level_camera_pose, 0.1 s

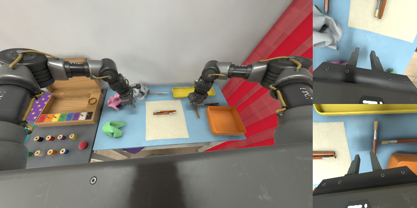R 261 621 399, 0 100 0, 96 0 27, 30. L -149 586 381, 22 97 1, 6 0 -100, 33. Base. Head -5 57. Camera 687, 0 84 54, 100 0 0
R565655350500600500596500527030 L463646345522597501506500400033 B500500500 E500500

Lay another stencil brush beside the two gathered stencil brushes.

R570656351500600500599500514030 E501500
